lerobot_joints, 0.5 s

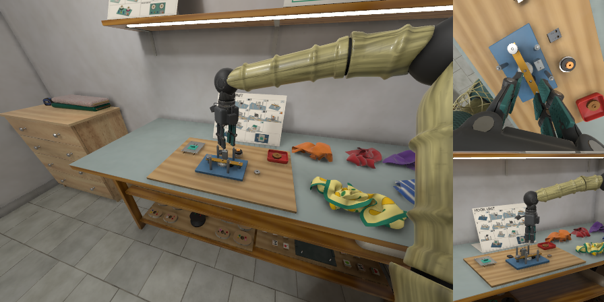R joints 137 29 55 102 -51 -77 32, 697 -80 156, -1 1 -100, 39 -92 -1, 32. Torso joints 396. Base. Head -7 32. Camera 139 -11 465, 84 -10 -54, -12 -99 0
{"j1.pos": 137.5, "j2.pos": 29.4, "j3.pos": 54.6, "j4.pos": 101.7, "j5.pos": -50.7, "j6.pos": -76.8, "j7.pos": 31.8, "grip.pos": 29, "t1.pos": 395.6, "forward.pos": 0.0, "left.pos": 0.0, "turn_left.pos": 0.0, "pan.pos": -7.0, "tilt.pos": 32.4}

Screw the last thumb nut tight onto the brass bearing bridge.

{"j1.pos": 131.9, "j2.pos": 40.2, "j3.pos": 62.9, "j4.pos": 107.4, "j5.pos": -59.4, "j6.pos": -83.6, "j7.pos": -25.9, "grip.pos": 29, "t1.pos": 394.7, "forward.pos": 0.0, "left.pos": 0.0, "turn_left.pos": 0.0, "pan.pos": -7.0, "tilt.pos": 32.4}
